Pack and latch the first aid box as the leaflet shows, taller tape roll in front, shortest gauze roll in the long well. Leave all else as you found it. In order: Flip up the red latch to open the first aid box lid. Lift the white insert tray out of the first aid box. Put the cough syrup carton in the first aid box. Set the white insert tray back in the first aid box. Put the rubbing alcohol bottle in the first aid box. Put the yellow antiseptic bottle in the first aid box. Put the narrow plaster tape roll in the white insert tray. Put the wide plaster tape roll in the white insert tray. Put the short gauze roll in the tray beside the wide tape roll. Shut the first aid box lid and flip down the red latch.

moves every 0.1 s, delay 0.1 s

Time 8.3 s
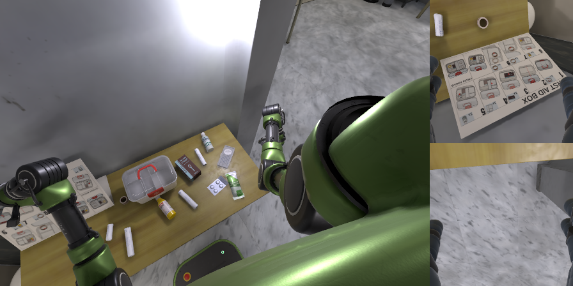C557 R574719381500600500449500586126t500425646i512574647m488574647e550645313 L359654290461591488411460480126t500575645i512426647m488426647e435652235

hold
hold
R500504499e500504501 L500504498e499504501
R500512499e500512501 L500512499e499512501
R500522499e500520502 L500522499e500521500
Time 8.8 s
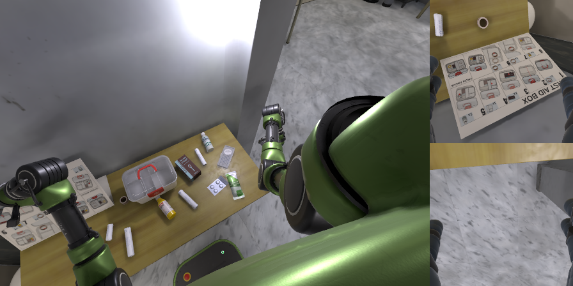C557 R574719381500600500449500586126t500425646i512574647m488574647e550645313 L359655290461591488411460480126t500575645i512426647m488426647e435652235

R500528499e500524502 L500530499e501526499
R500530499e500525502 L500531499e501527499
R500528499e500525502 L500529498e500526499
R500525498e500525501 L500525498e500526501
R500523499e500526501 L500524498e499525501
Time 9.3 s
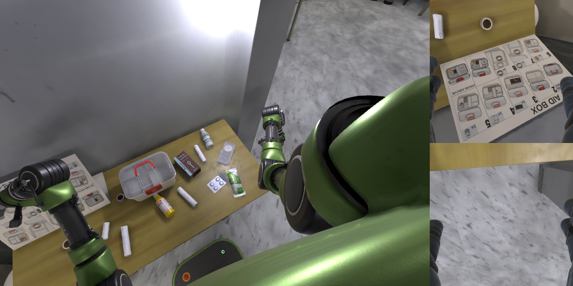C557 R574721381500600500449500586126t500425646i512574647m488574647e550645313 L359656290461591487411460480126t500575645i512426647m488426647e435653234

R500519498e500527499 L500520499e498525504
R500512499e500519500 Le498518504
hold
hold
hold
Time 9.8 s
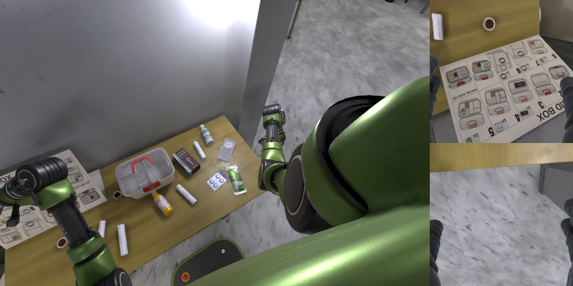C557 R574719381500600500449500586126t500425646i512574647m488574647e550645313 L359654290461591488411459480126t500575645i512426647m488426647e435652235

hold
hold
R481501495507498500500t500503500i500497500m500497500
R461503491515496501500t500512500i500489500m500489500
R440503484522495502500i500488500m500488500
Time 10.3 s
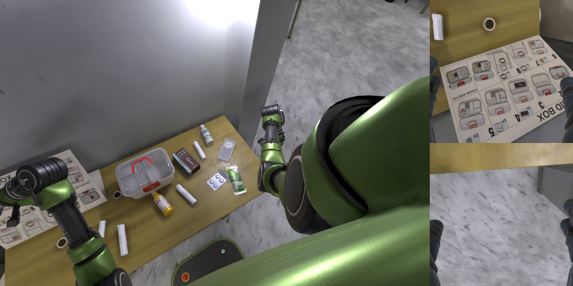C557 R569720380500600506448495585123t500429646i512570647m488570647e547648307 L359654290461591488411459480126t500575645i512426647m488426647e435652235

R430499480525496503500t500511499i500489499m500489499
R424495476525497505500t500510499i500490499m500490499 L499500497
R423493474524498506500t500508500i500494500m500494500
R424490473522498508500t500510501i500492501m500492501
R425489472520499508500t500503500i500496500m500496500
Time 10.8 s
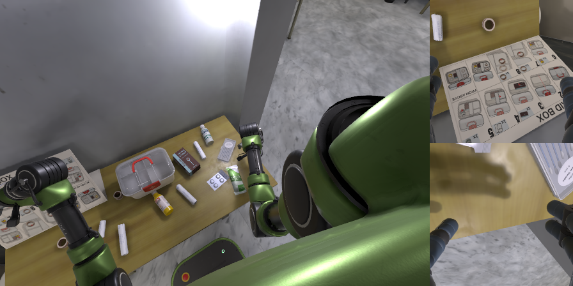C557 R538718372493591540445463575093t500445646i512555647m488555647e542655277 L359654290461591488411460480126t500575645i512426647m488426647e435652236

R426487472518499509500t500510500i500492500m500492500
R427486471517499509500t500524498i500482499m500482499
R427485470516498510500t500506500i500495500m500495500
R428484468516498510500t500493500i500504500m500504500
R428484467515497511500
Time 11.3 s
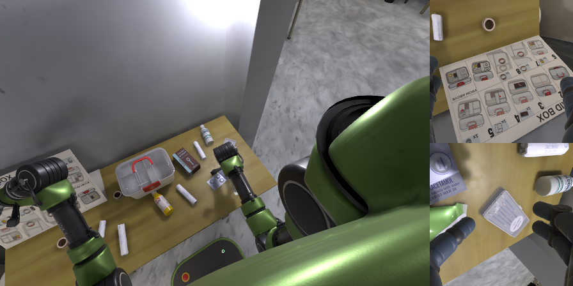C557 R506711361483577562450439562070t500457646i512544647m488544647e548655261 L359654290461591488411460480126t500575645i512426647m488426647e435652236

R429485466515497512500
R429486465514497512500
R430487463513497513500
R430488461512497514500
R432490458512497515500
